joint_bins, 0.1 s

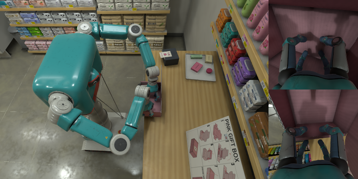R joints 61 35 -58 105 -118 101 -59, 442 -134 935, 13 -6 -99, 66 -74 13, 45, tips 0 -30 123, 30 0 123, 0 29 123, -29 0 123. L joints 82 26 -91 80 -85 52 -156, 475 1 883, 1 -32 -95, -75 63 -22, 50, tips 0 32 123, 32 0 123, 0 -32 123, -31 0 123. Torso joints 492. Base. Camera 430 -581 1891, -7 54 -84, 100 6 -5

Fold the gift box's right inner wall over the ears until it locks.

128 128 128 128 128 128 128 79 128 133 128 124 128 128 128 124 128 132 128 128 128 128 128 128 128 128 128 107 128 128 128 128 128 128 128 128 128 128 128 128 128 128 128 128
